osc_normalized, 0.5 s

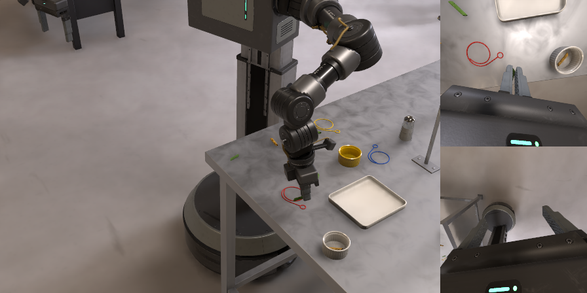R 538 -374 303, 0 0 -100, 0 -100 0, 110. L 492 545 87, -14 11 -98, 64 77 -1, 7. Base. Camera 1487 1059 1087, -62 -50 -61, -62 78 -1

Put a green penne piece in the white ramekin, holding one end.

[0.000, 0.000, 0.000, 0.000, 0.000, 0.000, -1.00, 0.209, 0.568, -0.041, 0.117, 0.093, -0.551, 0.89, 0.000, 0.000, 0.000]
